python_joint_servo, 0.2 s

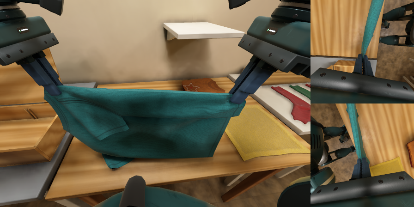R joints 149 62 -104 125 -43 93 -13, 278 -196 1049, 5 20 -98, 98 -19 1, 3. L joints 117 48 -78 109 -58 106 -31, 360 172 1046, 0 -13 -99, -98 19 -2, 4. Torso joints 250. Base. Head -8 40. Camera 114 -12 1187, 76 -11 -64, -14 -99 0
right.servo_j([2.595, 1.082, -1.817, 2.189, -0.754, 1.628, -0.219])
right.gripper.move(0.003)
left.servo_j([2.036, 0.842, -1.361, 1.904, -1.007, 1.848, -0.540])
left.gripper.move(0.004)
torso.move(0.250)
base.move(0.000, 0.000, 0.000)
head.move(-0.139, 0.700)

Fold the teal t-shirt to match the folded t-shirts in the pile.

right.servo_j([2.556, 1.087, -1.837, 2.201, -0.801, 1.597, -0.221])
right.gripper.move(0.000)
left.servo_j([1.997, 0.817, -1.383, 1.872, -1.060, 1.841, -0.589])
left.gripper.move(0.000)
head.move(-0.137, 0.702)
